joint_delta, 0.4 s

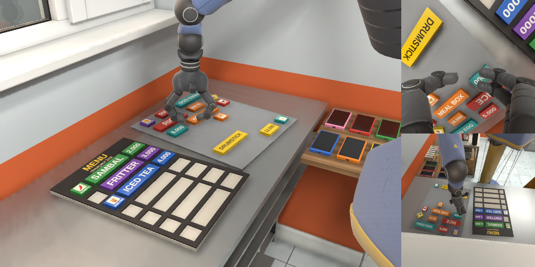R joints 59 117 -98 100 -52 7 88, 185 -929 70, 1 0 -100, 97 -23 1, 38, tips 0 -31 158, 15 29 160, -15 29 160. Torso joints 787. Base. Camera 494 177 661, -26 -83 -49, -95 30 0

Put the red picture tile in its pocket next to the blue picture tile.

R453509462394567585208501t500500500i500500500m500500500
